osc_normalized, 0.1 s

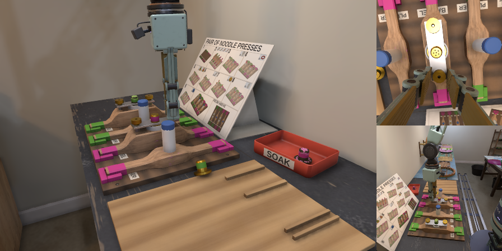R 650 -34 98, 0 0 -100, 25 97 0, 35. Camera 398 -697 329, 38 85 -37, 90 -42 -3

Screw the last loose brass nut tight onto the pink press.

[0.003, 0.001, -0.002, 0.000, 0.000, 0.000, 0.82]
